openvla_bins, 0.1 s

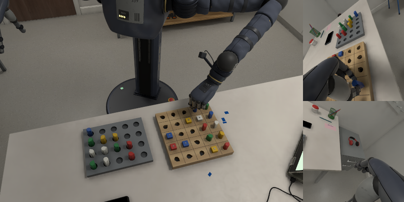R -477 -210 757, -1 63 78, -30 74 -60, 96, tips 15 -12 123, 21 106 124, 4 106 125, -13 107 122, -28 104 102. L 183 20 921, 2 63 78, 80 -47 36, 5, tips 15 -32 124, 16 -59 125, 7 -45 63, -10 -43 56, -22 -42 51. Camera 1526, 1 -63 -78

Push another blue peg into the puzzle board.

128 128 128 128 128 128 255 128 128 128 128 128 128 128 128 128 128 128 128 128 128 128 128 129 129 128 128 128 0 128 128 128 128 128 128 128 128 128 128 128 128 128 128 128
